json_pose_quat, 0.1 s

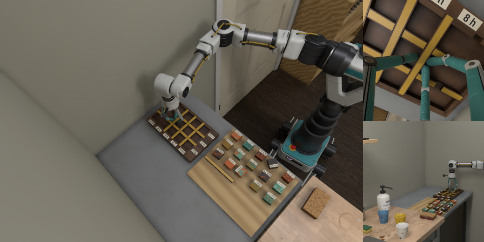R 550 -604 25, 0 3 -100, -15 -99 -3, 15, tips 0 -18 199, 7 9 197, -8 9 197. Base. Camera 965 -90 1145, -33 -37 -87, -61 79 -11
{"arm": {"position": [0.550, -0.604, 0.025], "rotation": [0.015, -0.997, 0.073, 0.001], "gripper": 0.015, "thumb": [0.000, -0.018, 0.199], "index": [0.007, 0.009, 0.197], "middle": [-0.008, 0.009, 0.197]}, "base": [0.000, 0.000, 0.000]}

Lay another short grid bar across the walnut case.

{"arm": {"position": [0.550, -0.603, 0.025], "gripper": 0.019, "thumb": [0.000, -0.021, 0.199], "index": [0.008, 0.010, 0.197], "middle": [-0.009, 0.010, 0.197]}}
